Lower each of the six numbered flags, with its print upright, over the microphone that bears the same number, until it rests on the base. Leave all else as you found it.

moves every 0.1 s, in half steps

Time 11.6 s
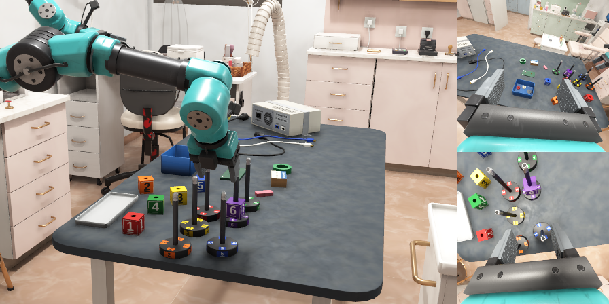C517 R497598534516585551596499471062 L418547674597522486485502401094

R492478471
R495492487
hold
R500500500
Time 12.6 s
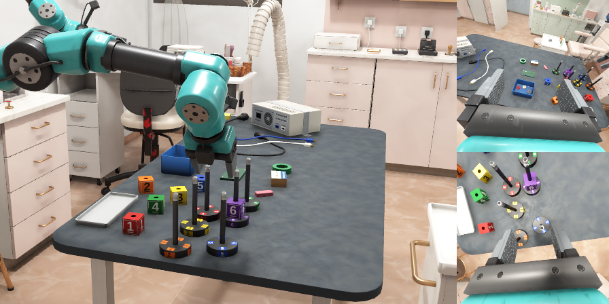C517 R496595531516585550596498473062 L418547674597522486485502401094

R499500507494488495500
R497502509491484492500
R496504510488480492500
R495502514488476492500
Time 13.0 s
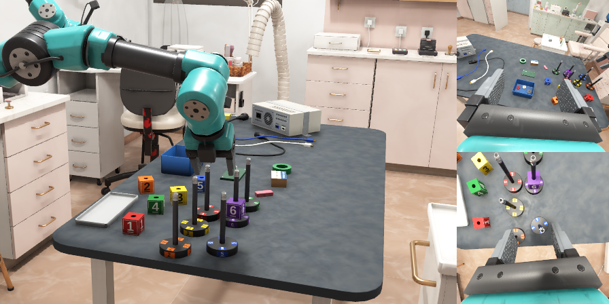C517 R495595533514587546599492485062 L418547674597522486485502401094

R495502514488474489500
R495502517487470488500
R494504519484466488500
R494504519484462488500
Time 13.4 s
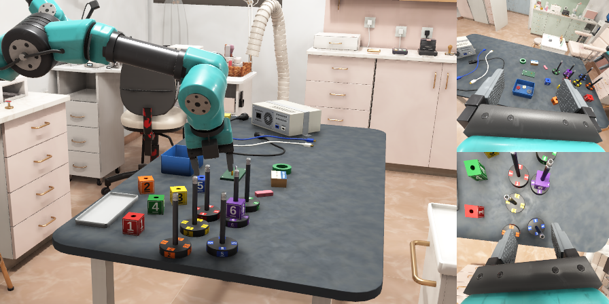C517 R494596536512591540598483509062 L418547674597522486485502401094

R491502522483458486500
R491502524481454485500
R491500524480452487500
R490500526480448487500
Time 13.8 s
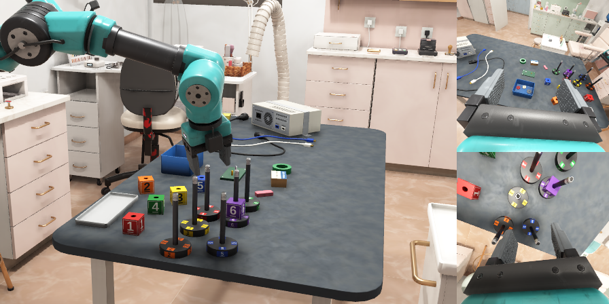C517 R492597541510595531587477544062 L418547674597522486485502401094

R487500529480444487500
R487498529480440487500
R485496530480436487500
R484496532480434487500
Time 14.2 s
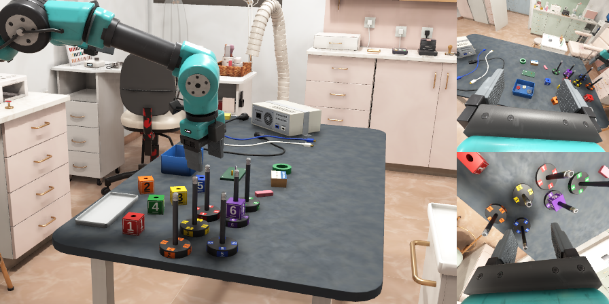C517 R489596548509598520555479581062 L418547674597522486485502401094

R486496533478432485500
R484496534478428488500
R483492536477426489500
R483492539477426489500
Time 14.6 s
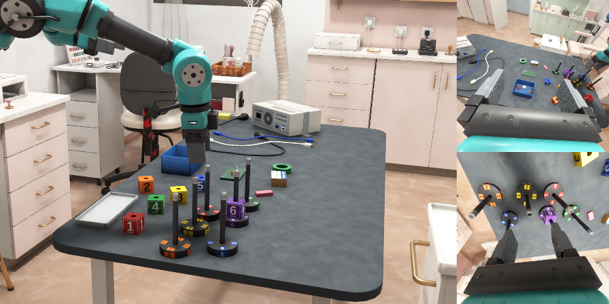C517 R486595555511599508503492600062 L418547674597522486485502401094

R480492542478422491500
R479492543478420491500
R479492543478418491500
R477492545479418494500
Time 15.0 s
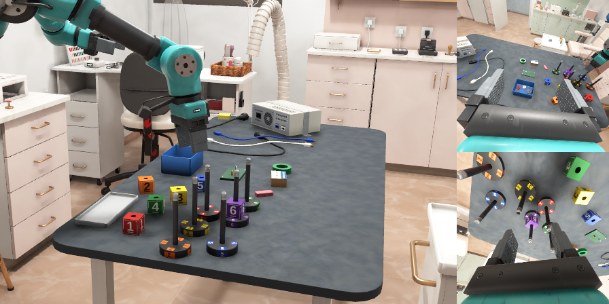C517 R481593565517599499444510582062 L418547674597522486485502401094

R476492546479420494500
R475492548479420494500
R472490550477418495500
R471492552477418495500
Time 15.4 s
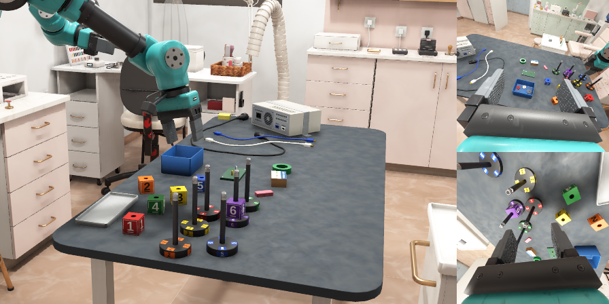C517 R476591576523597494408524532062 L418547674597522486485502401094

R469492551480420495500
R468494552480422495500
R466494551479424496500
R463494551479424496500
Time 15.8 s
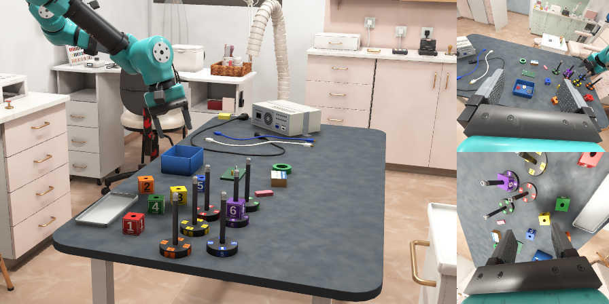C517 R468590587531595494409528469062 L418547674597522486485502401094

R462496549481426496500
R461496548481430496500
R460498545481434496500
R460496545484436496500
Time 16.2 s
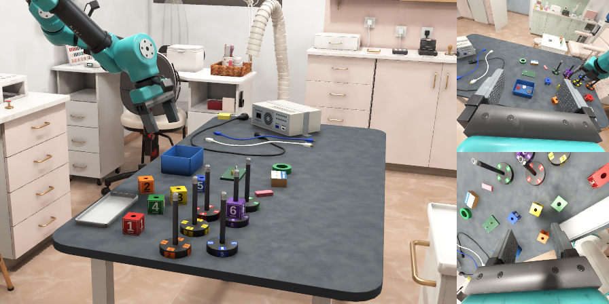C517 R460589598536593498440522423062 L418547674597522486485502401094

R460500542484440496500
R460500539486444495500
R462500535487446496500
R464500532489452498500
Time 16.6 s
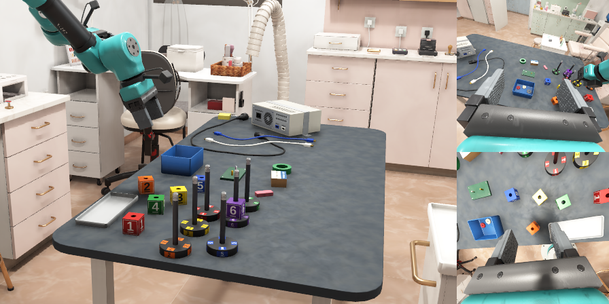C517 R451589607539592504479513403062 L418547674597522486485502401094

R464500529489456498500
R467500527490458496500
R470502524491464497500
R472502521493470499500
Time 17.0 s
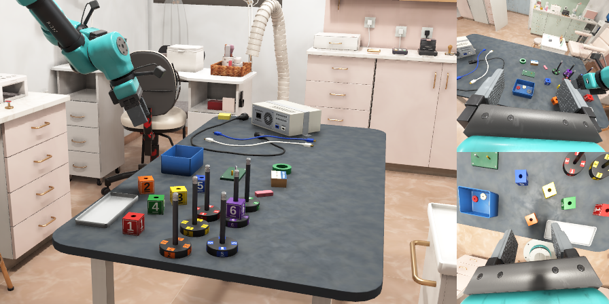C517 R443589613539592509511505401062 L418547674597522486485502401094

R478500518494474497500
R483500512496480499500
R486502509496484499500
R490502507499490499500
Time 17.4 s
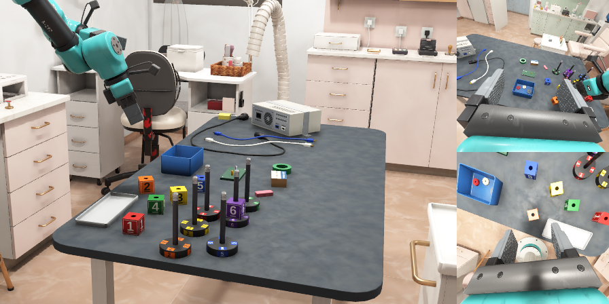C517 R439589616539591511527500404062 L418547674597522486485502401094

R494500503500496500500
R499500501500498500500
hold
hold
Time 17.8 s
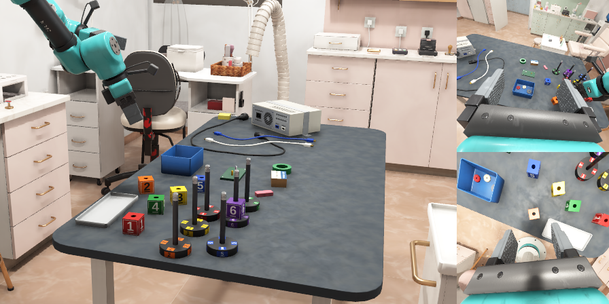C517 R439589616539591512530500404062 L418547674597522486485502401094

R500516500
R500534500
R501556499
R501572499
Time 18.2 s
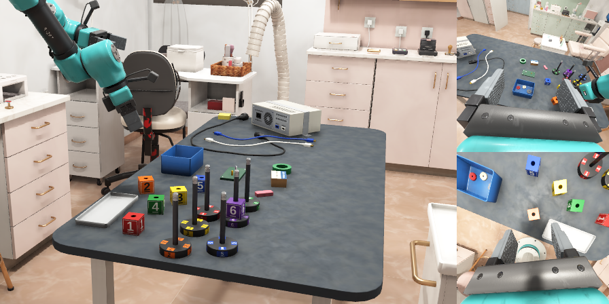C517 R439596616539591512529500404062 L418547674597522486485502401094

R500582500
R500586500
R500590500
R500588500501500499500
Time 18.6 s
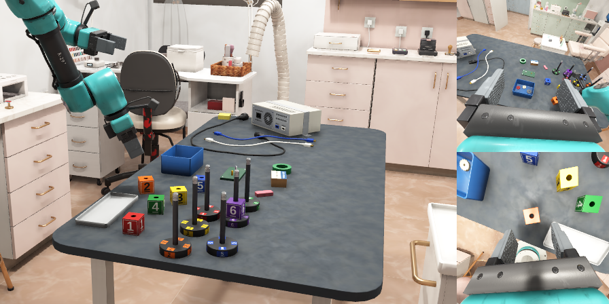C517 R439615616538592512529500404062 L418547674597522486485502401094

R500570500
R501548499
R501524501
R500506500500500500500
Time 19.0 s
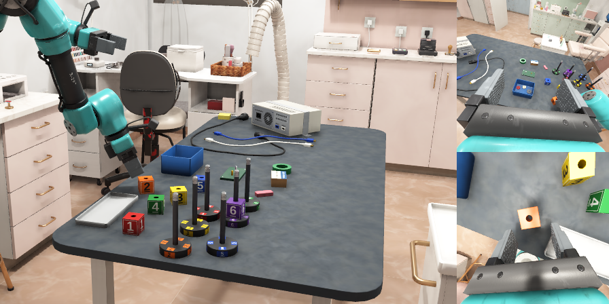C517 R439626616539591512529500404062 L418547674597522486485502401094

hold
R500500500
R501504501
R499516504
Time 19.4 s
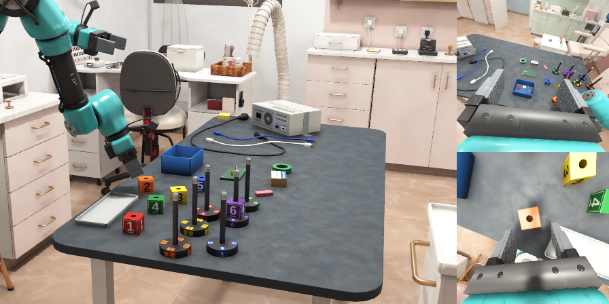C517 R439627616539591512529500404062 L418547674597522486485502401094

R499532507
R504544507
R511550505500500500494
R511542502
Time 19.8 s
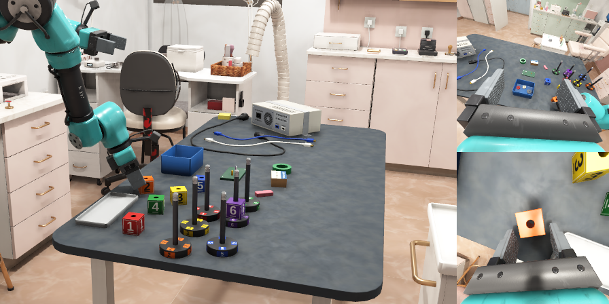C517 R440637617539592512529500404056 L418547674597522486485502401094

R507530501
R503514503
R501504501
R500500500
R500500500500500500460
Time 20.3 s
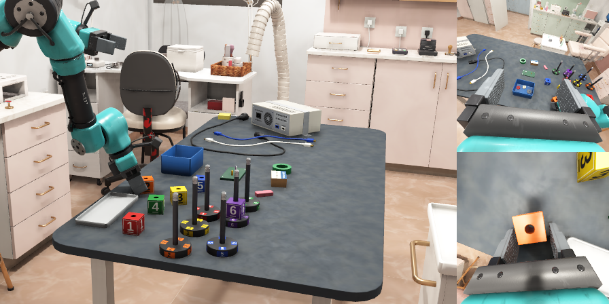C517 R440639618539592512529500404056 L418547674597522486485502401094

R500500500500500500460
R500500500500500500460
R500500500500500500460
R500500500500500500460
